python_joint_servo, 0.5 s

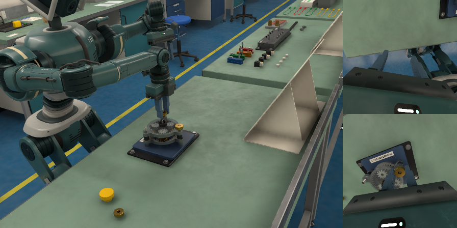R joints 97 6 -94 87 -84 87 -93, 428 52 95, 1 0 -100, 11 99 0, 27. L joints 140 97 -108 141 -73 103 27, 272 326 186, 19 -8 -98, -36 -93 1, 61. Torso joints 356. Base. Camera 1059 -864 669, -48 74 -46, 85 52 -6
right.servo_j([1.690, 0.099, -1.643, 1.515, -1.458, 1.519, -1.625])
right.gripper.move(0.027)
left.servo_j([2.445, 1.692, -1.890, 2.465, -1.279, 1.796, 0.476])
left.gripper.move(0.061)
torso.move(0.356)
base.move(0.000, 0.000, 0.000)

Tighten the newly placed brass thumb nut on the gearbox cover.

right.servo_j([1.738, 0.102, -1.695, 1.519, -1.407, 1.466, -0.559])
right.gripper.move(0.015)
left.servo_j([2.449, 1.686, -1.887, 2.462, -1.272, 1.798, 0.480])
torso.move(0.354)
